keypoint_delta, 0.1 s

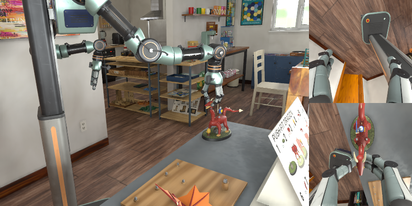R 257 346 1128, -4 100 4, 67 5 -74, 15, tips 0 -17 145, 12 15 146, -12 15 147. L -370 317 1444, -21 97 -10, 25 -5 -97, 126, tips 0 75 145, 12 -74 147, -12 -74 147. Base. Camera 1323, -1 29 96, 100 3 0

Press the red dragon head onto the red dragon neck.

R500503500510501489490499511t500520491i500484493m500482493 L500500500i500500500m500500500 B500500500
